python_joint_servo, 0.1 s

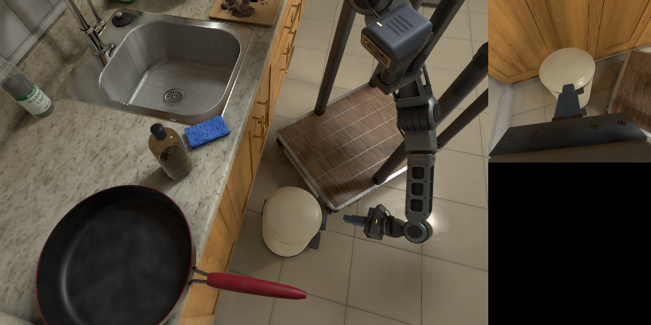R joints -117 40 86 53 83 90 121, 488 377 496, 49 -66 -56, -80 -60 0, 0. Torso joints 225. Camera 914 473 1534, -18 -42 -89, -87 49 -5
arm.servo_j([-2.038, 0.702, 1.500, 0.927, 1.452, 1.568, 2.104])
arm.gripper.move(0.000)
torso.move(0.225)

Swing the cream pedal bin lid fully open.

arm.servo_j([-2.053, 0.703, 1.506, 0.950, 1.453, 1.572, 2.089])
torso.move(0.199)
